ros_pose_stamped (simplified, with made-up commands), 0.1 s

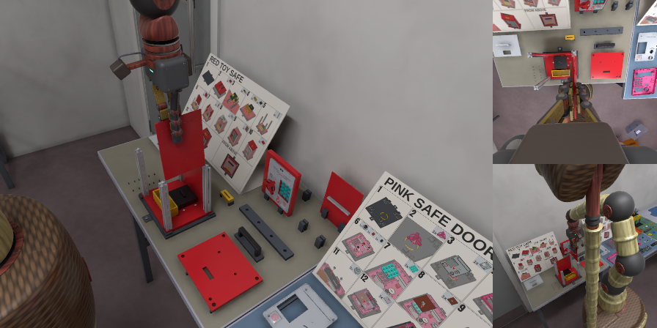R 447 -12 1102, 5 0 -100, 0 -100 0, 2. Base. Camera 207 -564 1514, 48 60 -63, 81 -58 7
pose: {position: {x: 0.4474, y: -0.0116, z: 1.1017}, orientation: {x: -1.000, y: -0.001, z: -0.027, w: 0.001}}
gripper: {position: 0.0025}
base: {forward: 0.0000, left: 0.0000, turn_left: 0.000}

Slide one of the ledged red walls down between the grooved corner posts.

pose: {position: {x: 0.4471, y: -0.0115, z: 1.0964}, orientation: {x: -1.000, y: -0.001, z: -0.029, w: 0.001}}
gripper: {position: 0.0000}
base: {forward: 0.0001, left: -0.0001, turn_left: 0.000}
